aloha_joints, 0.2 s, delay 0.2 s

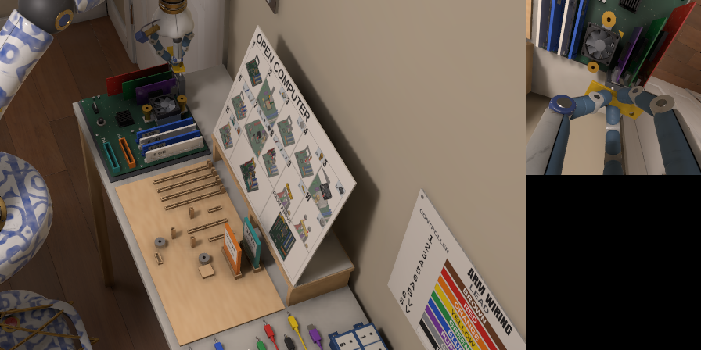R joints -21 44 6 69 -4 68 -55, 578 238 159, 0 0 -100, 14 99 0, 9, tips 0 -11 145, 12 6 146, -12 6 146. Torso joints 522. Base. Camera 121 -1083 1516, 29 55 -78, 91 -40 6
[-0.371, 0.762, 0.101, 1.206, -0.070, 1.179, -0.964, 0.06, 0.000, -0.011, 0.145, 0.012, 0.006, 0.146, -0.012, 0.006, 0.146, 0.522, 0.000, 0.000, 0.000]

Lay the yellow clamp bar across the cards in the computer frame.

[-0.394, 0.852, 0.135, 1.148, -0.096, 1.149, -1.052, 0.00, 0.000, -0.005, 0.142, -0.002, 0.001, 0.139, 0.002, 0.001, 0.138, 0.522, 0.000, 0.000, 0.000]
